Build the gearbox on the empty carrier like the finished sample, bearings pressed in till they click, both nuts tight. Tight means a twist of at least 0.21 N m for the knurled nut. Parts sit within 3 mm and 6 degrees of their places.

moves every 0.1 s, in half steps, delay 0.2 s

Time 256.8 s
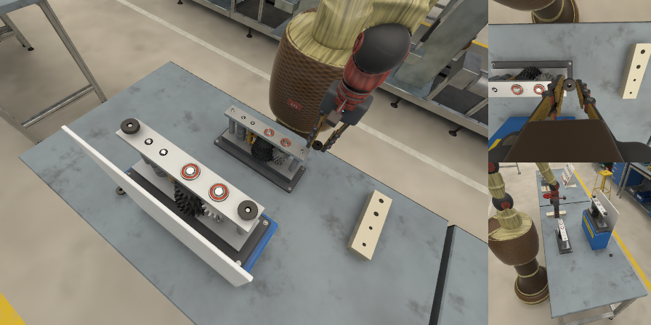C559 R566623339500600500583500445027e578465393

R457500499
R459500498
R472502499
R487504502499500501500
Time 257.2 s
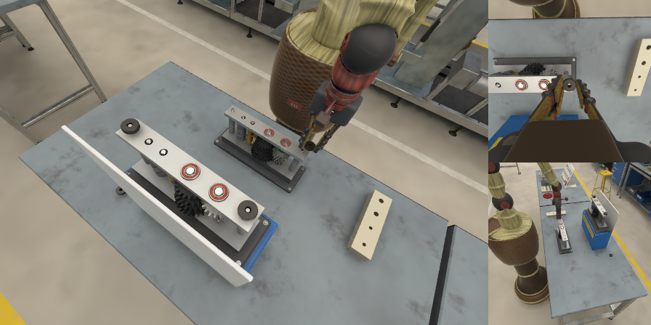C559 R560623338500600500583500445027e575466392

R496506504
R499506504
hold
R500500503
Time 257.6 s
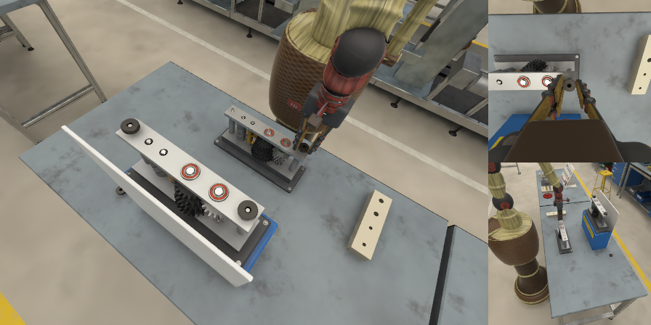C559 R557625337500600500583500445027e573467391

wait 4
R500496503
hold
R501496501
hold
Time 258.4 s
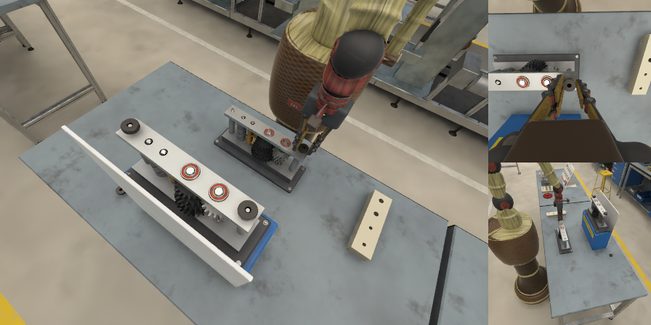C559 R557625337500600500583500445027e573467390

hold
R500500503
R500502503
R499504504
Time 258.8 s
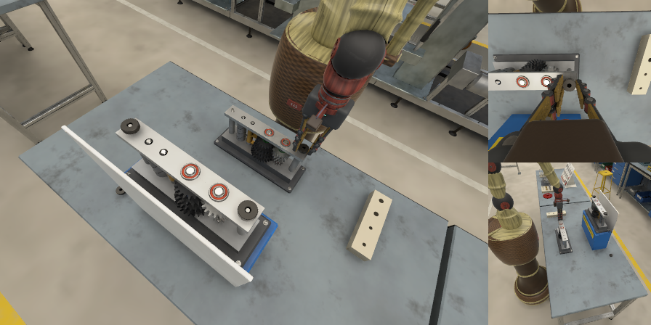C559 R557625337500600500583500445027e573467390

R499504504500508500500
R500502503500550500500
R500500503500596500500
R500500503500618500500
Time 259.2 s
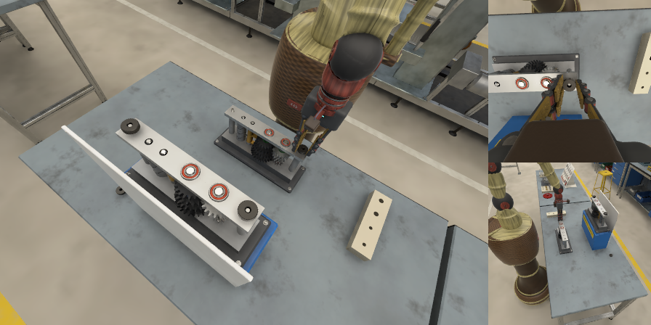C559 R557627337500600500580500440027e572468390

R502500504500622500500
R500500506500622500500
R500498506500624500500
R500498506500624500500
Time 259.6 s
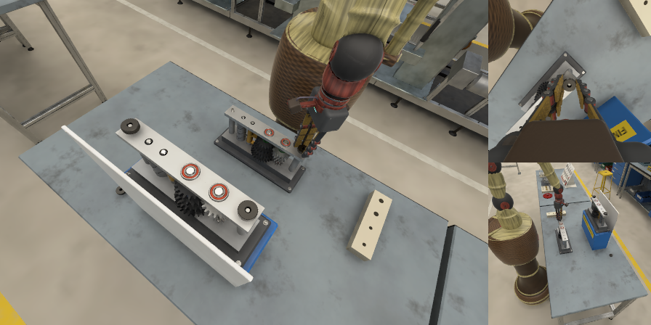C559 R557627337500600500508500400027e573468389

R502498507499624499500
R502498507499624499500
R502498507500622500500
R502498507500622500500
